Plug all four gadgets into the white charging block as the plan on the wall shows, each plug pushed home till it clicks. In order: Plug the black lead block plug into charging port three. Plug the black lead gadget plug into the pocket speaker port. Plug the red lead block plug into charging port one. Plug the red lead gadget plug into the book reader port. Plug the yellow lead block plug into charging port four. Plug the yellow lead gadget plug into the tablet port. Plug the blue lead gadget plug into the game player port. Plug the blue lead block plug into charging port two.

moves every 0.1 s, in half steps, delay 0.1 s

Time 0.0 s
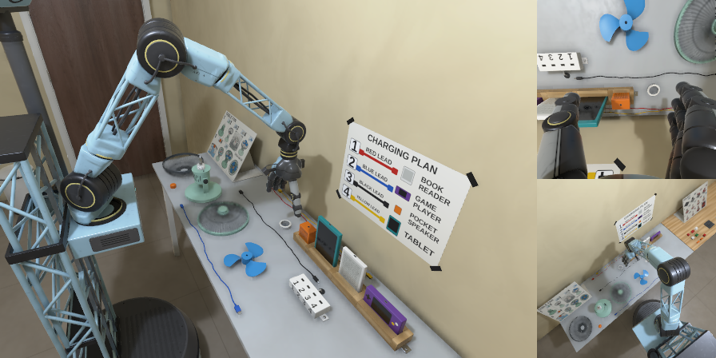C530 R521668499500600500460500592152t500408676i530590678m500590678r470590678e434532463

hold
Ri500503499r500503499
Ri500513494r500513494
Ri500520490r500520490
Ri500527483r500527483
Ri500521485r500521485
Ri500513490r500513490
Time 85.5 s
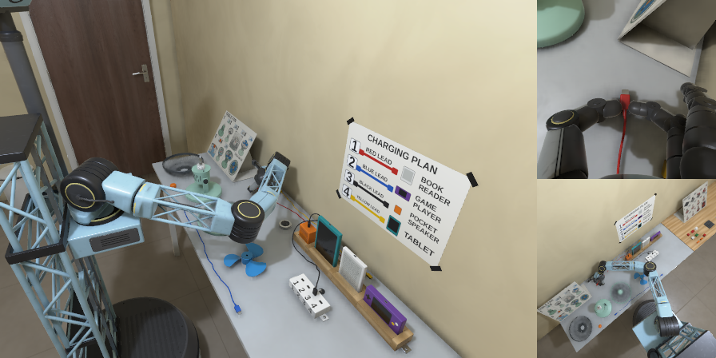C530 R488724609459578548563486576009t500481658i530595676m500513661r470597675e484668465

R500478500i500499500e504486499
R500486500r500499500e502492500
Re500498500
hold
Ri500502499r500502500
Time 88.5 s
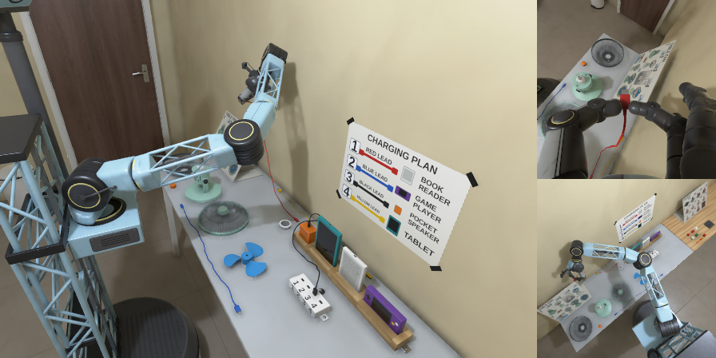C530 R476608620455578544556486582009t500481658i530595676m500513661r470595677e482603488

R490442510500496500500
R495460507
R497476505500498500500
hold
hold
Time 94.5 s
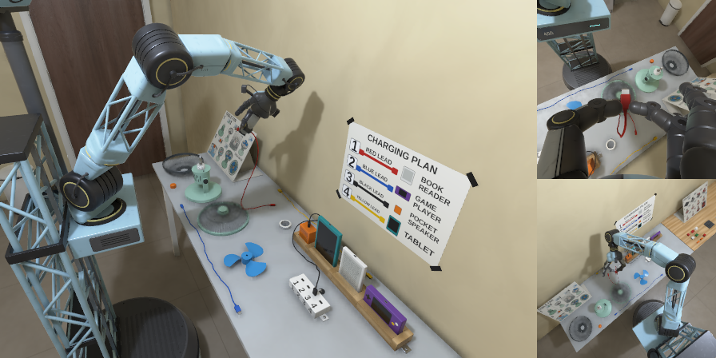C530 R480618535439578515505486599009t500482658i530595676m500514661r470595677e439536451

R551568430
R549572430
R545576433
R541580434
R537582435501500496500
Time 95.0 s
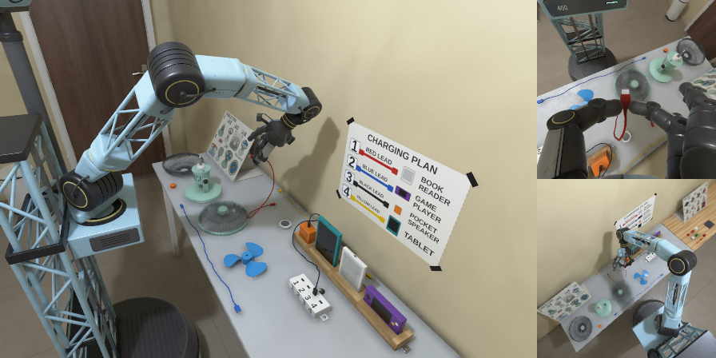C530 R493639517439578514505486599009t500482658i530595676m500514661r470595677e448546443

R535582435502500491500
R533582434505498485500
R529580433507496474500
R521576436509496467500
R516564441513494463500
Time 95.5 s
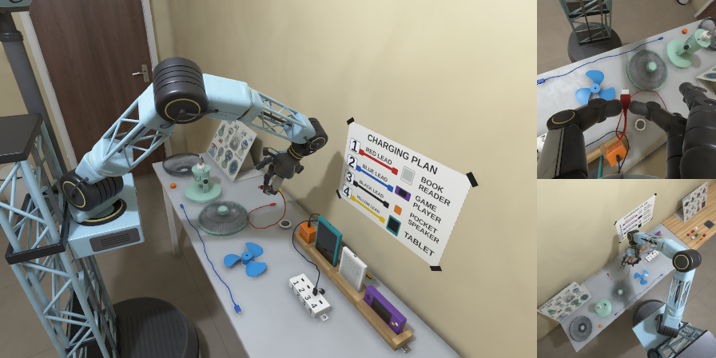C530 R502661499451586518500480598009t500482658i530595676m500514661r470595677e448550432

R513556446512494461500
R510550451510494461500
R507544456510494461500
R506542460510494461500
R504538460510494461500
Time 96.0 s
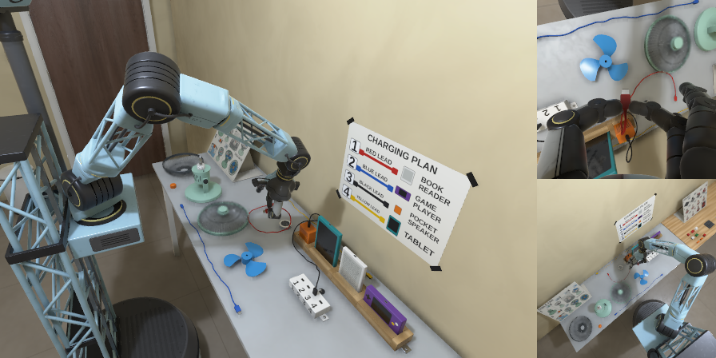C530 R506676486481595525486472595009t500482658i530595676m500514661r470595677e437545419

R503536465510494461500
R501536465508494461500
R502536463508494460500
R503536465508494460500
R503536465506494462500
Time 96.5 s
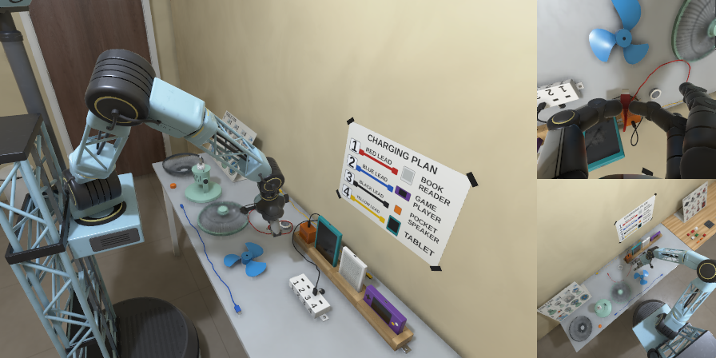C530 R507686476513593533470472591009t500482658i530595676m500514661r470595677e426543408

R501538465506496462500
R501538465506496460500
R502538463506496460500
R505540464504494460500
R507542466504496460500
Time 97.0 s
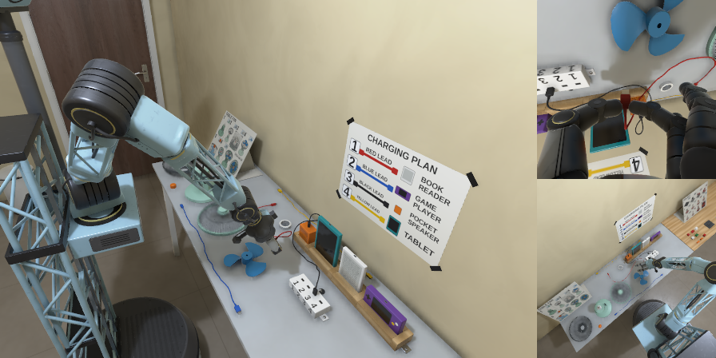C530 R509696467543582539456481588009t500482658i530595676m500514661r470595677e423547400

R509542467502496461500
R518542468502496461500
R534546468502498461500
R554546474501500467500
R580538489500500480500
